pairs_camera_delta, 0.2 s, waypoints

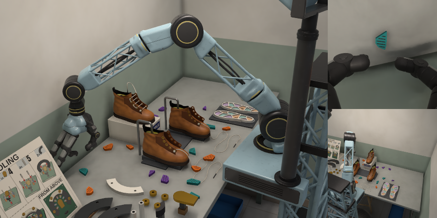R -331 174 1547, 1 91 42, -70 31 -64, 38, tips 0 -32 158, 30 125 157, 0 29 160, -30 125 157. Camera 945, -3 -89 -45

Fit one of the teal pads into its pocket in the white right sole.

position x=+1 y=+31 z=+17 rotation rx=-0.2 ry=-0.2 rz=+0.5 grip=-1 thumb thumb_x=+0 thumb_y=+0 thumb_z=-1 index index_x=+0 index_y=+0 index_z=+0 middle middle_x=+0 middle_y=-1 middle_z=+0 ring ring_x=+0 ring_y=+0 ring_z=+0
